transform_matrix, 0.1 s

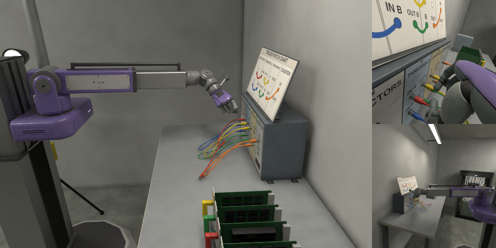R 845 30 167, 50 -12 -86, 13 -97 21, 0, tips 15 32 105, 18 63 105, 7 33 72, -8 28 67, -17 31 58. Base. Camera 638 -1113 589, -2 93 -37, 100 0 -5
matrix: 0.855 0.129 0.502 0.845 0.217 -0.969 -0.120 0.030 0.471 0.211 -0.857 0.167; gripper: 0.000; thumb: 0.015 0.032 0.105; index: 0.018 0.063 0.105; middle: 0.007 0.033 0.072; ring: -0.008 0.028 0.067; little: -0.017 0.031 0.058
base: 0.000 0.000 0.000

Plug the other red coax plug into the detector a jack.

matrix: 0.798 0.337 0.499 0.820 0.445 -0.888 -0.112 0.015 0.406 0.312 -0.859 0.179; gripper: 0.006; thumb: 0.017 0.029 0.104; index: 0.018 0.066 0.105; middle: 0.007 0.034 0.080; ring: -0.008 0.029 0.071; little: -0.017 0.032 0.066
